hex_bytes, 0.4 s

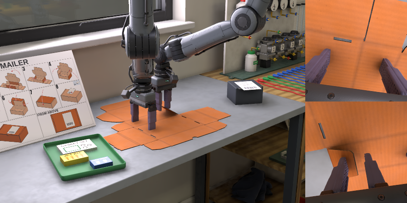R 33 616 1738, -1 100 0, -79 -1 -61, 33. L -43 644 1639, 0 100 0, -61 0 79, 94. Base. Camera 659, 0 32 95, 100 1 0

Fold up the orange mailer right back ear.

7F57AF7C0800800800A648008008008008008000008027FD7FF
